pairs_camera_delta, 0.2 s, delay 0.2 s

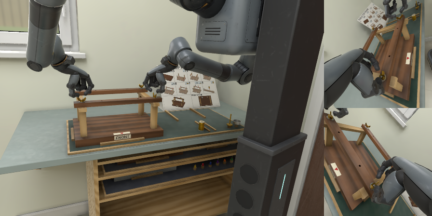R -32 -68 988, -7 95 32, -76 -25 60, 10, tips 17 28 108, 25 64 109, 6 44 75, -13 40 67. L -311 -45 873, -2 95 32, -41 28 -86, 9, tips 17 -28 107, 25 -64 109, 6 -44 75, -13 -40 66. Base. Camera 432, 4 -96 -29

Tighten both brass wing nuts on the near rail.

R: position x=-1 y=+18 z=+7 rotation rx=+0.7 ry=-15.9 rz=-4.9 grip=-3 thumb thumb_x=+0 thumb_y=+2 thumb_z=+0 index index_x=+0 index_y=+0 index_z=+0 middle middle_x=+0 middle_y=+0 middle_z=+1 ring ring_x=+0 ring_y=+0 ring_z=+1 | L: position x=+0 y=+18 z=+5 rotation rx=+0.4 ry=-9.4 rz=-2.9 grip=-3 thumb thumb_x=+0 thumb_y=+0 thumb_z=+1 index index_x=+0 index_y=+1 index_z=+1 middle middle_x=+0 middle_y=+0 middle_z=+0 ring ring_x=+0 ring_y=+0 ring_z=+1 | base forward=+0 left=+0 turn_left=+0.0
